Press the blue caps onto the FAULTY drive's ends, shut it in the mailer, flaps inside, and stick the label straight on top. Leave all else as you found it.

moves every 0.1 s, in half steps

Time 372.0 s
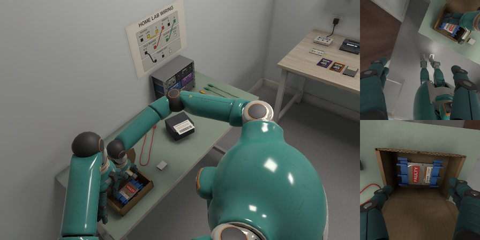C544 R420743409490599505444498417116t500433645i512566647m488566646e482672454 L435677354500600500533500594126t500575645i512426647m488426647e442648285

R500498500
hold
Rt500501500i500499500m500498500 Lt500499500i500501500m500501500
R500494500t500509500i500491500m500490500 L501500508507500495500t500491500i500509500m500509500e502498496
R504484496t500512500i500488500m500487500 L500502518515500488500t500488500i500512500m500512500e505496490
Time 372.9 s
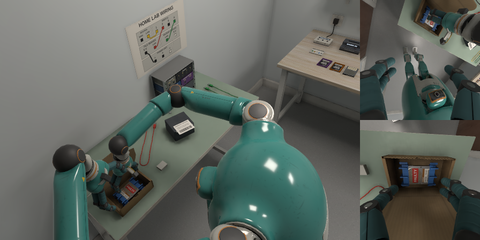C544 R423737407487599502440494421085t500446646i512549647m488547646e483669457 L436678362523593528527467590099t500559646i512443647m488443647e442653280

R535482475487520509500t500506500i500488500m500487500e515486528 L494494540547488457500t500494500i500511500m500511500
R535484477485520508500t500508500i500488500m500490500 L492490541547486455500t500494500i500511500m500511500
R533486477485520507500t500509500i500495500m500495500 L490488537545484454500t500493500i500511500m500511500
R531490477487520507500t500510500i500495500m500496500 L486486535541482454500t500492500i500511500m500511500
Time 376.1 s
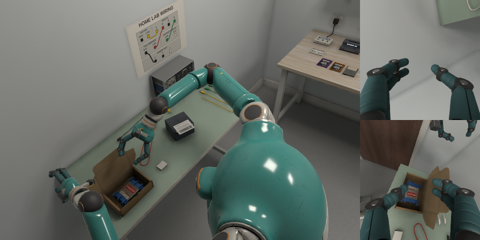C544 R432706414443565450418463544050t500466645i512533646m488533647e521671493 L371700383423534554504587450045t500532645i512469647m488469647e450718297

R473494527478512498500 L494560501497492435500
R473496529478512498500 L500558502497494435500
R473496529478512498500 L506554501497496435500
R473496531478512498500 L510552503497498435500
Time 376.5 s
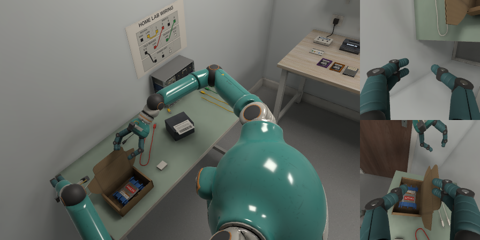C544 R426705419440558445422473557050t500466645i512533646m488533647e523675494 L371714383446568550546573450045t500532645i512469647m488469647e445711305

R471494531478510498500 L512548505497500435500
R468496533478510498500 L515544506497502435500
R471500529480510498500 L515536506498504441500
R477502524482508498500 L514528505499504448500
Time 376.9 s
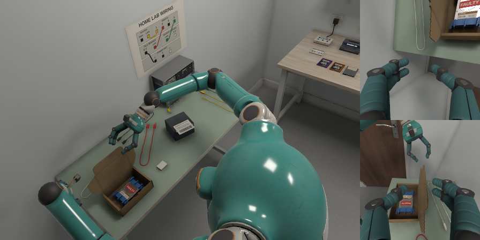C544 R420704426437550441426484566050t500466645i512533646m488533647e523679494 L375724385484586549573544448045t500532645i512469647m488469647e441701316

R482500520486506499500 L515522508499504454500
R486508515492504499500 L523518514499504470500
R493512507 L530516523499502486500
R498510500498500500500 L520512516
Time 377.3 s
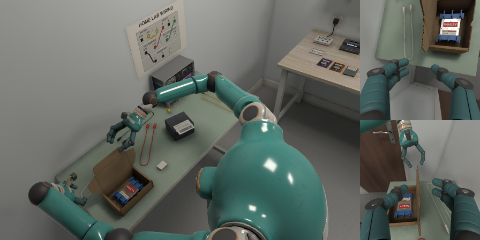C544 R417705429435546439428490569050t500466645i512533646m488533647e523683494 L380728388506587549580525445045t500532645i512469647m488469647e440694323

hold
hold
R500502500 L500502498
hold
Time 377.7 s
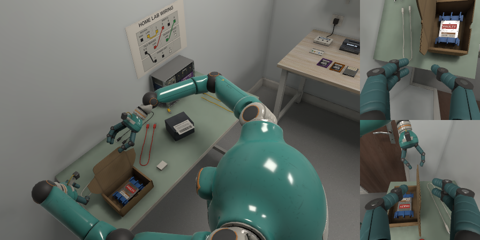C544 R417705429435546439428490569050t500466645i512533646m488533647e523683494 L381728389506587549580525445045t500532645i512469647m488469647e440695323

L500500500
hold
hold
hold
L500500502
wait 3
R500514500498502496500t500504500i500495500m500495500
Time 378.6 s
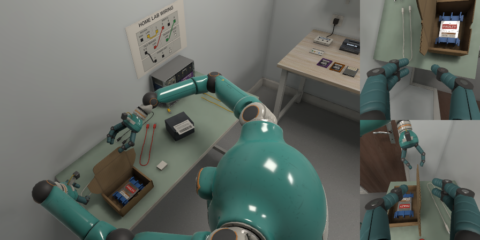C544 R417705429435546439428490569050t500466645i512533646m488533647e523684494 L381728389506587549580525445045t500532645i512469647m488469647e440695324

R500528498497504494500
R500536498t500504500m500495500
R500536500t500504500i500495500m500495500e502510498
R500532502t500504500i500496500m500495500
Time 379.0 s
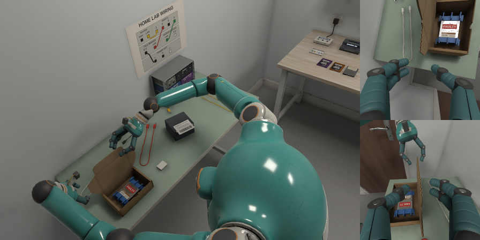C544 R417713429436547439429493570039t500471645i512527646m488527647e523686493 L381728389506587549580525446045t500532645i512469647m488469647e440695324

R500522500t500504500i500496500m500495500
R500514500t500504500i500496500m500495500
R500506500t500504500i500496500m500495500
R500502500t500504500i500496500m500495500
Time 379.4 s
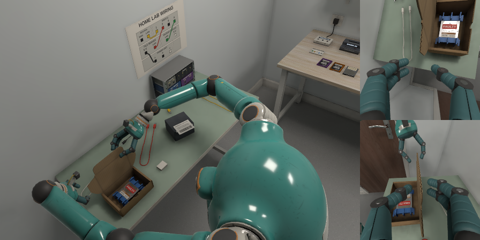C544 R417715429436547439429493570029t500476645i512522646m488521647e523687493 L381728389506587549580525445045t500532645i512469647m488469647e440695324

Rt500504500i500496500m500495500
Rt500504500i500496500m500495500
Rt500504500i500496500m500495500
Rt500504500i500496500m500495500
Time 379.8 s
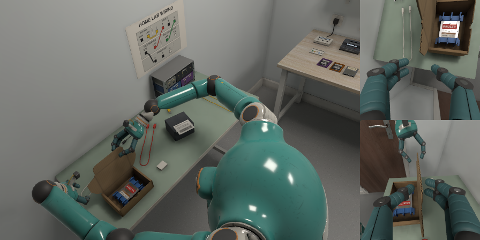C544 R417716429436547439429493570019t500481645i512518646m488515647e523687493 L381728389506587549580525445045t500532645i512469647m488469647e440695324

Rt500504500i500496500m500495500
Rt500504500i500496500m500495500
Rt500504501i500496501m500495500
Rt500504501i500496501m500495500
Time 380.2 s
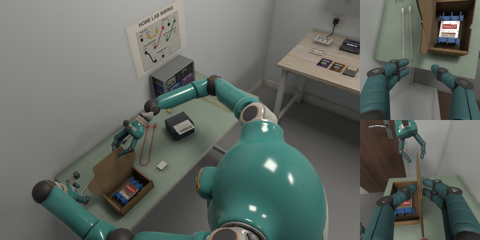C544 R417716429436547439429493570010t500485646i512514647m488510647e523687493 L381728389506587549580525445045t500532645i512469647m488469647e440695324

Rt500504500i500495500m500495500
Rt500506500i500494500m500495500
Rt500506500i500494500
Rt500505500i500494500m500499500
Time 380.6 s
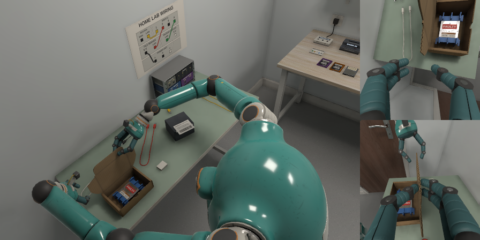C544 R417715429436547439429493570000t500490646i512508647m488507648e523687493 L381728389506587549580525445045t500532645i512469647m488469647e440695324

Rt500503498i500497498m500495498
Rt500509495i500494496m500490495
Rt500514492i500490494m500486493
Rt500515492i500489495m500486493
R500502500t500515492 L500500500
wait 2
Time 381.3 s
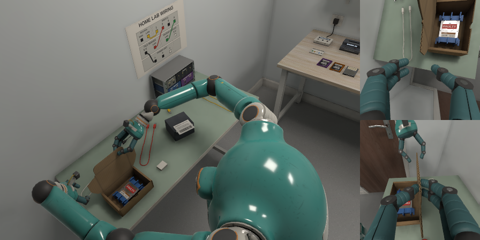C544 R416716429435547439429493570000t500491645i512507646m488506647e523687493 L381728389506587549580525445045t500532645i512469647m488469647e440695324

R502502496511500511500
R507502493522498524500
R513504487533494534500
R516508486540492540500
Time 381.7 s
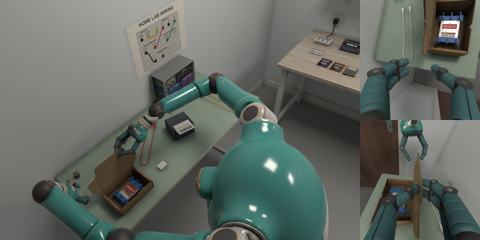C544 R418716427428544446431467565000t500492645i512508647m488505646e525685494 L381728389506587549580525445045t500532645i512469647m488469647e440695324

R516512484544490543500
R516516484546490541500t500514493i500486494m500488495
R513518487546492541500
R511522489548494541500
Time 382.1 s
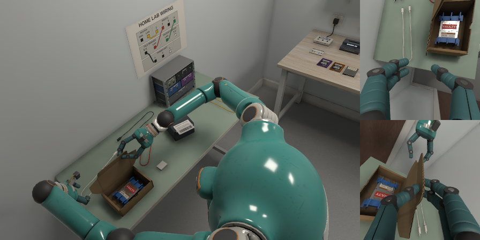C544 R422717424419535454445429543000t500492645i512511647m488503646e530692494 L382728389506587549580525445045t500532645i512469647m488469647e441695324

R509526493548494541500i500483492m500490495
R507530495550496541500
R504532496550496539500
R502532498550498539500
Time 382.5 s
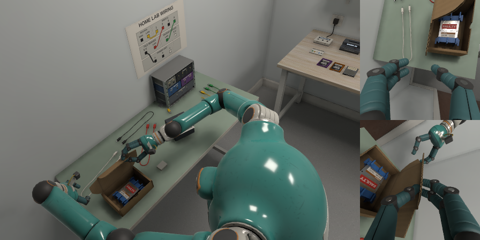C544 R423720422411523460470405512000t500493644i512510646m488506647e535706491 L382728389506587549580525445045t500532645i512469647m488469647e440695324

R502532498550498539500i500484494m500487494
R502532500550498539500
R498532502552500540500
R498532504550500537500
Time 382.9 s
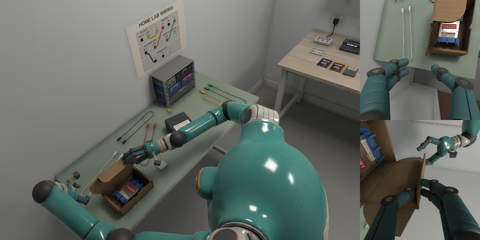C544 R424724422407508464501403475000t500492645i512508646m488507647e540720485 L381728389506587549580525445045t500532645i512469647m488469647e440695324

R498532504550500537500
R495532506550502537500i500487494m500485493
R493528505543502531500
R493526505534502524500
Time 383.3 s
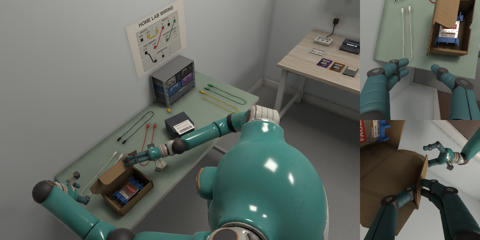C544 R424726422407494464526420446000t500492645i512508646m488507646e545732476 L382728389506587549580525445045t500532645i512469647m488469647e440695324

R495522506519502512500
hold
hold
R498502500500500500500
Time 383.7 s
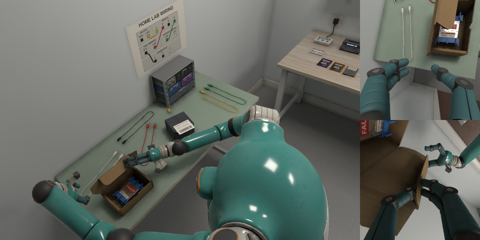C544 R424727422407491464530424442000t500492645i512508646m488507646e547735473 L382728389506587549580525445045t500532645i512469647m488469647e440695324

hold
hold
hold
R500500500500500500500
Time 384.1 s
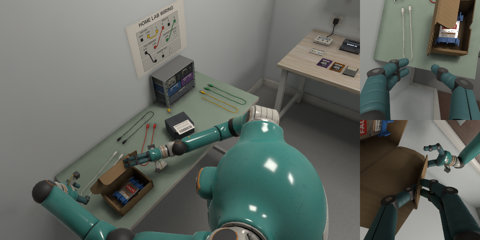C544 R424726422407491464530425442000t500491645i512508646m488505646e547736472 L381728389506587549580525445045t500532645i512469647m488469647e440695324

hold
Rm500488495
hold
R500500500500500500500
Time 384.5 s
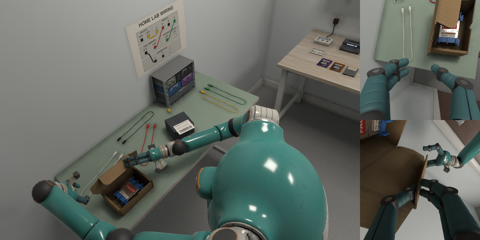C544 R424726422407490463531425442000t500491645i512508646m488504646e547736472 L381728389506587549580525445045t500532645i512469647m488469647e440695324

hold
hold
hold
hold
R498506502500502498500t500509496i500493497m500494497
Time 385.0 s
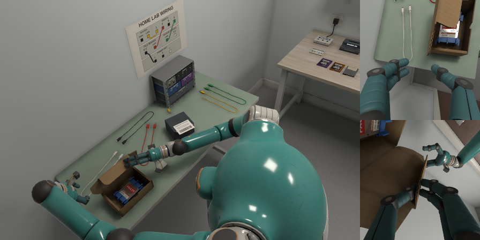C544 R424726422407490463531425442000t500491645i512508646m488504646e547736472 L381728389506587549580525446045t500532645i512469647m488469647e440695324

R493516507500504496500t500501500i500499500m500499500
R493520509501504494500t500498500i500501500m500501500
R495518508t500497500i500502500m500501500
Rt500496500i500503500m500501499
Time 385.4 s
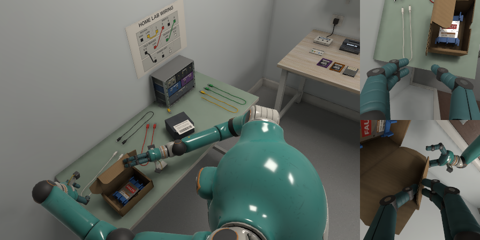C544 R423728423407492465528424442005t500489645i512512647m488510648e547736472 L381728389506587549580525445045t500532645i512469647m488469647e441695324

Rt500493500i500505499m500506498
Rt500485500i500514499m500516498
Rt500481500i500522498m500524497
Rt500485500i500521498m500520499
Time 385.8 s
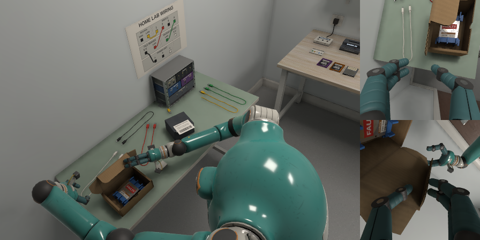C544 R423728423407492465528424442038t500473646i512530646m488527645e547736472 L381728389506587549580525445045t500532645i512469647m488469647e440695324

Ri500516498m500510501
Ri500505499m500501501
Ri500496501m500497501
Ri500492501
